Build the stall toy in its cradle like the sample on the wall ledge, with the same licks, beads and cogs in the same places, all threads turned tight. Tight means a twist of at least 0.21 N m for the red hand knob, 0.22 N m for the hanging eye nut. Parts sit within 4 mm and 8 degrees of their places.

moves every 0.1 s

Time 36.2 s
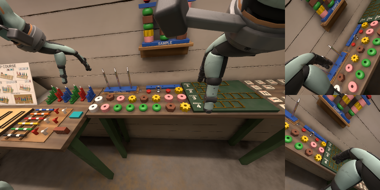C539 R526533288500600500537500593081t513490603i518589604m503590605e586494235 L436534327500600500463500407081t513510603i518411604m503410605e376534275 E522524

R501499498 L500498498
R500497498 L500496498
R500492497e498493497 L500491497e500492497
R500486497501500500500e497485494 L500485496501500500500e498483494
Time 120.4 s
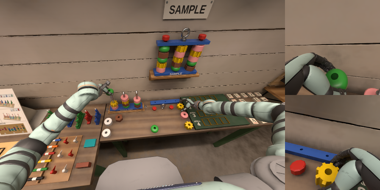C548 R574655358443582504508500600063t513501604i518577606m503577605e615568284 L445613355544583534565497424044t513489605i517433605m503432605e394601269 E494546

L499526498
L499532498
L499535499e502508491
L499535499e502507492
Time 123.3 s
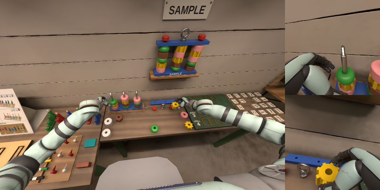C548 R556639350444582512522500598047t513510605i518571606m503568606e621582267 L442628343542583537568498427059t513497605i518425605m503425605e391608254 E494546

R453471483500511500500 L511523466501495500500
R453473485500511500500 L518531472501496500500
R452474488500511500500 L519535479501496500500e516517481
R451474491500511500500 L516530485501497500500e513513487
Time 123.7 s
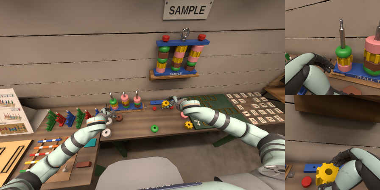C548 R535628344447582522538500592047t513510605i518571606m503568606e612595272 L448641332539582541573500431059t513497605i518425605m503425605e397617244 E494546

R450474494500511500500 L511522489501498500500e510509491
R450475499500511500500 L506512493
R450476504500512499500 L501503497
R452476511501511499500e431514529
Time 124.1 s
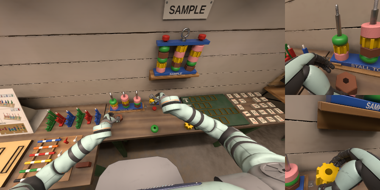C548 R514617344451582531554501584047t513510605i518571606m503568606e586608284 L452648329538582543574500433059t513497605i518425605m503425605e400619241 E494546

R454476518501511500500e433503526
R457477523500510500500e433499520
R461479525500509500500e437495515
R469484522501507499500
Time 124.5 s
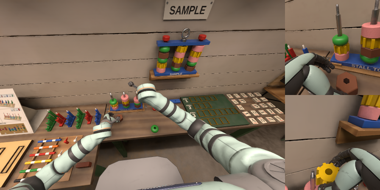C548 R495608354457582537566501575047t513510605i518571606m503568606e558608293 L452648329539582543574500433059t513497605i518425605m503425605e400619241 E494546

R479488517501505500500
R490493509501503500500
hold
R502498500
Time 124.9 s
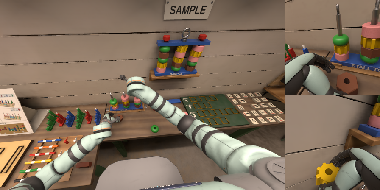C548 R488605359459582540570500572047t513510605i518571606m503568606e549605296 L452648329539582543574500433059t513497605i518425605m503425605e400619241 E494546

Rt501523496i499485498m501490498
hold
hold
R502499499
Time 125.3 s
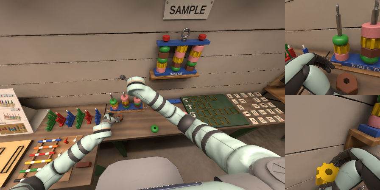C548 R488605359459582540570499572047t512510605i518570606m503568606e549604296 L452648329539582543574500433059t513497605i518425605m503425605e400619241 E494546

R503499499 L502498500
R503499500
hold
R501498499
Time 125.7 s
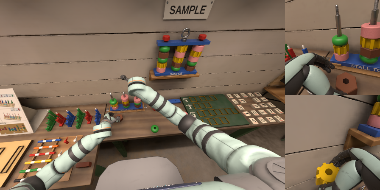C548 R489605359459582540570499572047t512510605i518570606m503568606e550605296 L452647329539582543574500433059t513497605i518425605m503425605e400619241 E494546

hold
R500499498 L501500500
R501504498500501500500 L505508503
R501509499 L509516507
R501514499 L510518509
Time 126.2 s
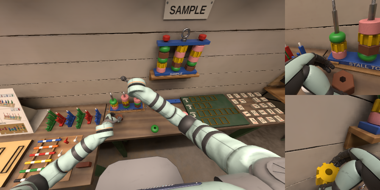C548 R489607359459582541570500571047t512510605i518570606m503568606e550605296 L454651331539582543574500433059t513497605i518425605m503425605e403620243 E494546

R501518499 L508515508
R501521499e509502499 L505508504
R501522499e509501499
R501525499e508502498
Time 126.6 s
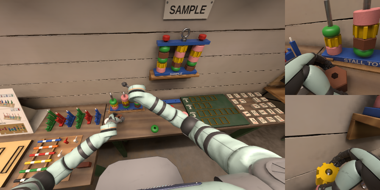C548 R489617359460582541570499571047t512510605i518570606m503568606e553607294 L456656333539582543574500433059t513497605i518425605m503425605e405621244 E494546

R501527498e507503497
R501523499e505503497
R501516499e503502498
R501508499e502500500
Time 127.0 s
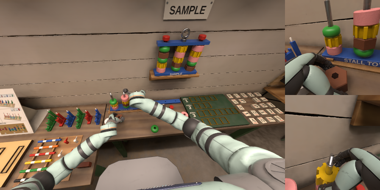C548 R489628359460582541570499571047t512510605i518570606m503568606e556608293 L456656333539582543574500433059t513497605i518425605m503425605e405621244 E494546

hold
hold
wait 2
Rt501512499i500493500m500495499 Lt500496500i500505500m500505500
Rt501500500i500499500m500499500
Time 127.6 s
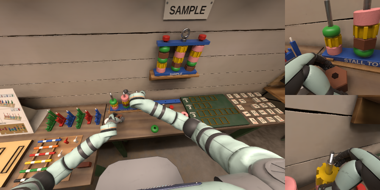C548 R489628359460582541570500571047t512510605i518571606m503568606e556608293 L456656333539582543574500433057t513496605i518426605m503426605e405621244 E494546

Rt500499500i500501500m500501500 Lt500496500m500505500
Rt500499500i500501500m500502500 Lt500496500i500505500m500505500
Rt500499500i500502500m500503500 Lt500496500i500505500m500505500
Rt500498500i500502500m500504500 Lt500496500i500505500m500505500
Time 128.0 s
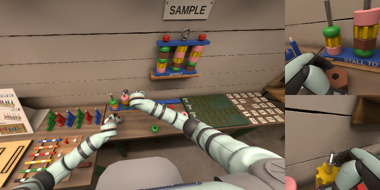C548 R489628359460582541570500571051t513507605i518573606m503570606e556608293 L456656333539582543574500433047t513492605i517432605m503432605e405621244 E494546

Rt500493500i500506500m500507500 Lt500499500i500501500m501500500
Rt500495500i500505500 Lt500491499i500505499m500502499
Ri500501500 Lt501482498i500510499m500505499
Lt501477496i500513498m500507498
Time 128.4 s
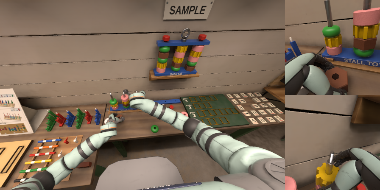C548 R489628359460582541570500571062t512502605i518578606m503576606e556608293 L456656333539582543574500433044t513490605i518434605m503433605e405621244 E494546

R501492497 L500492499i500513498e497498503
R502482494 L500481499t502477496i500516497m500509498e496497504
R506479492500499500500 L498469501500501500500e495496505
R512485491500498500500e506508491 L495459503500503500500e492493508
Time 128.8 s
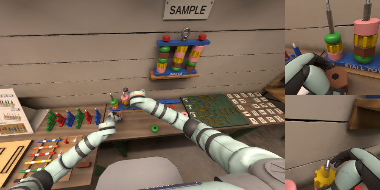C548 R490623357459582540570500572062t512502605i518576606m503577606e556608293 L455649333539582542574500432043t513490605i518434605m503434605e404620246 E494546

R523494492500495500500e520511487 L492453505500504500500e489491511
R535503491500492500500m500499500e541506488 L491450506500505500500e489489514
R544509490500490500500e557499488 L492449508500505500500e490487517
R549511490500488501500e565492485 L492448509500505501500e491485521
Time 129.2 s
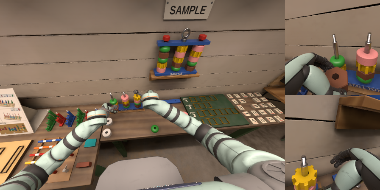C548 R504623353455582535562500579062t512502605i518576606m503576606e573611287 L452628336542582539569500427043t513490605i518434605m503434605e399615251 E494546

R550513490500488501500e566486482 L491450512500505501500e491483523
R550513490500488500500 L491453516500505500500e492481525
R549513490500488500500 L491462522500505500500e493480526
R549514491499488500500 L491474529500505500500
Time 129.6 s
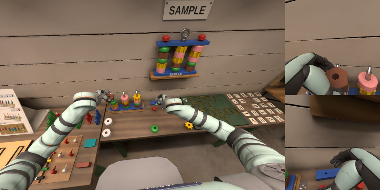C548 R525630349449582527546500589062t512502605i518576606m503576606e600603278 L447609344544582536563500422043t513490605i518434605m503434605e395607262 E494546

R549514491499488500500 L493486531501505500500
R549514491500488500500 L494494527501504500500
R548514491500488500500 L496499517
R548514491500488500500
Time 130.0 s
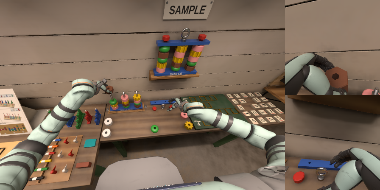C548 R547637345445582516529500596062t512502605i518576606m503576606e618589266 L445606355547582533558500419043t513490605i518434605m503434605e395602269 E494546

R548514491500488500500
R547514491500488501500
R545514491500488501500
R544513492500488500500
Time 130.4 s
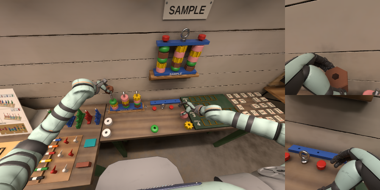C548 R567644341443582506511500599062t512502605i518576606m503576606e626572263 L445606355546582533558500419043t513490605i518434605m503434605e395602269 E494546

R539510494500490500500
R530506496500493500500e496473519 L499499500
R517503495499496500500e497488510 L499499499
R506501495e498495506
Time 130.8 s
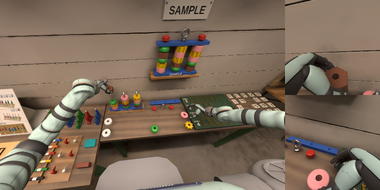C548 R581648339442582500500500600062t512502605i518576606m503576606e625559269 L445606355546582533558500419043t513490605i518434605m503434605e395602268 E494546

hold
Lt503477495i499515497
hold
hold
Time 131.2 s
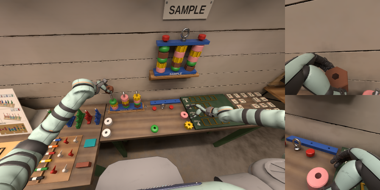C548 R581647339442582499499500600062t512502605i518576606m503576606e625559270 L445606355546582533558500419043t514490605i518434605m503434605e395602269 E494546

hold
R497499498
hold
L498499498
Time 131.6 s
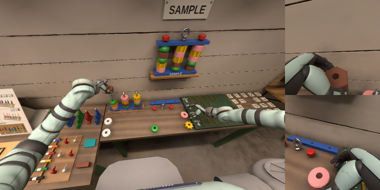C548 R581648339442582499499500600062t512502605i518576606m503576606e625559270 L445606355546582533558500419043t514490604i518434605m503434605e395602269 E494546

hold
L499498499
hold
R494505499 L499501499500501500500
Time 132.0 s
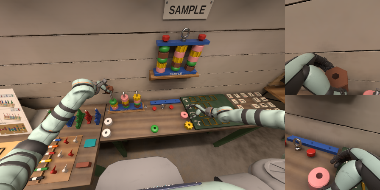C548 R580648339442582499499500600062t512502605i518576606m503576606e625559270 L445606355546582533558500419043t514490604i518434605m503434605e395602269 E494546

R488514499 L498505500500503500500
R486517499 L498511500
R487515499 L498516499
R492509498 L499519499
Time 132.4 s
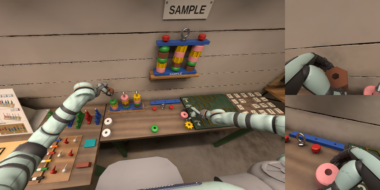C548 R575655339442582499499501600062t512502605i518576606m503576606e624567270 L444612356547582532556500417043t514490604i518434605m503434605e394603266 E494546

R497503498 L499522499t501477496
L499526499
R499498499 L500529498
L500526498
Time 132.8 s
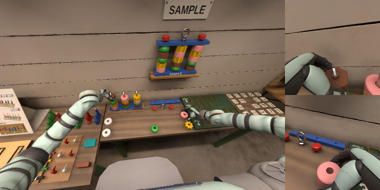C548 R575656339442582499499500600062t512502605i518576606m503576606e624569270 L444625356547582532556500417043t514490604i518434605m503434605e396607262 E494546

L499520499e501504495
L499510499
hold
hold
hold
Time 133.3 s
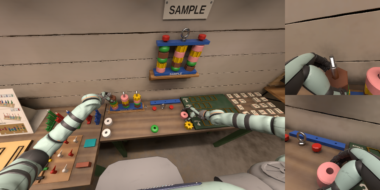C548 R575656339442582499499500600062t512502605i518576606m503576606e624569270 L444629356547582532556500417043t514490605i518434605m503434605e396609261 E494546

hold
hold
R500498499 L499499499t500477495
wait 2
Rt500501500m500499500 Lt500480497i500513498m501507499
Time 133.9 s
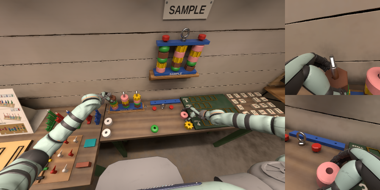C548 R575656339442582499499500600062t512502605i518576606m503576606e624569270 L444629356547582532556500417043t513490604i518434605m503434605e396609261 E494546

Rt500504500i500497500m500495500 Lt500492500i500505500m500503500
Lt501500500i500499500m499500500
Rt500504500i500497500m500495500 Lt501501500m500499500
Rt500504500i500497500m500495500 Lt500501500i500498500m500498500
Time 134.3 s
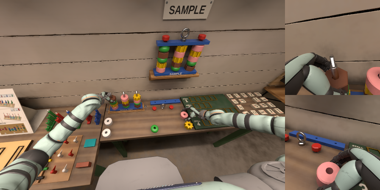C548 R575656339442582499499500600054t513506605i518574606m503571606e624569270 L444629356547582532556500417046t513492604i518433605m503433605e396609261 E494546

Rt500504500i500496500m500495500 Lt500502500i500498500m500498500
Rt500504500m500499500 Lt500504500i500495500m500496500
Rt500499500i500496500 Lt500506500i500492500m500492500
Ri500496500m500500499
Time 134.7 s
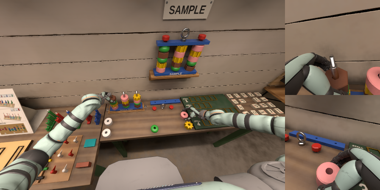C548 R575656339442582499499500600049t513508605i518570606m503569606e624569270 L444629356547582532556500417055t513496605i518428606m503428605e396609261 E494546

Ri500496500 Lt500502500
Rt500508499i500498499m500497499
Rt501517498i500493499m500495499
R499497499t502524496i500488498m500492499
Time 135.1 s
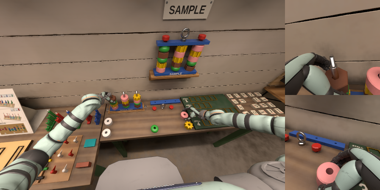C548 R575656339442582499499500600046t513510604i518568605m503568605e624569270 L444629356547582532556500417061t513498605i518424605m503424605e396609261 E494546

R496489499
R492479499t501522496i499485498m501489498 L499498499
R481474498501502499500 L499497499
R468474496500504500500t501522496 L499496498
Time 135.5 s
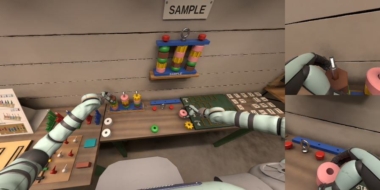C548 R569648338443582501502500600044t513510604i518567605m503567605e625567267 L444629356547582532556500417061t513498605i518424605m503424605e396608261 E494546

R460474496500506500500 L498487495
R456474497501506500500e496528490 L496477492
R455473499501507500500 L494478484
R454473500501507500500 L493485475500502500500
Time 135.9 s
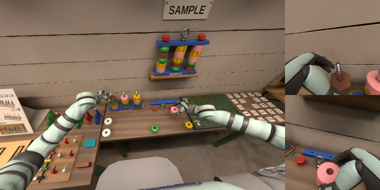C548 R550637338443582506511500599044t513510604i518567605m503567605e624579263 L442621351547582532556500417061t513498605i518424605m503424605e393607260 E494546

R455473499500507500500 L499493466500503500500
R455473499500507500500 L509501459500503500500
R454474500501506500500 L523507460500503499500e502511479
R455474500500506500500 L537512466500504499500
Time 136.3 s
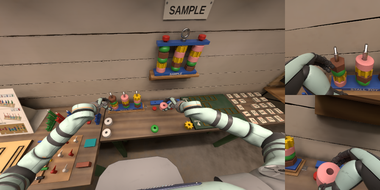C548 R530626339444582512522500598045t512510604i518567605m503567605e615591270 L449623335549582530552500415061t513498605i518424605m503424605e391610250 E494546

R456474501500507500500 L545515473
R456474502500507500500e459519533 L548517477499503500500
R455474504500507500500e454515535 L549517479499503500500
R455474506501507500500e449512534 L548518480500503500500
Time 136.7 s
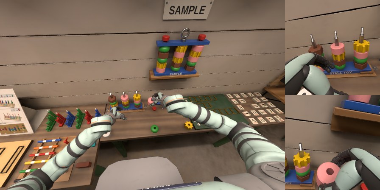C548 R510615341445582518532500595045t512510604i518567605m503567605e597600284 L470631325550582528549500413061t513498605i518424605m503424605e404619247 E494546

R457476513501508500500e446507532 L548518481
R459478520500508500500e445501529 L548517482500502499500
R464482527500508500500e450495525 L548518483500503499500
R471487532501508500500e458490522 L549519483500503500500
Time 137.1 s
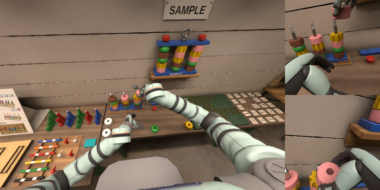C548 R494607351448582525543500590044t512510604i518567605m503567605e574601297 L492639318551582526546500411061t513498605i518424605m503424605e419625246 E494546

R479491528501507500500t503523496e469489516 L548518484500502500500e532506501
R488494522501505500500e479490511 L546516485500502500500e530504502
R495496512500503500500 L538513487e525502501
R500498504 L528509490500502500500
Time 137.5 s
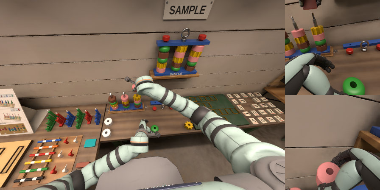C548 R488606359450582528549500587044t514510604i518567605m503567605e564597302 L510647312551582525544501410061t513498605i518424605m503424605e432628246 E494546

L515504494
R500499499501500500500 L505501497
hold
hold
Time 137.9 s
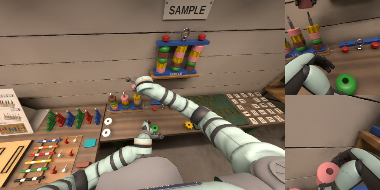C548 R488606359450582528549500587044t514510604i518567605m503567605e564597302 L513648311552582525543500410061t513498605i518424605m503424605e435628246 E494546

R501500500499500498500 L504508502
R501502500498500496500t500523496 L510516505
R500507500 L512517505
R500512499 L510515504
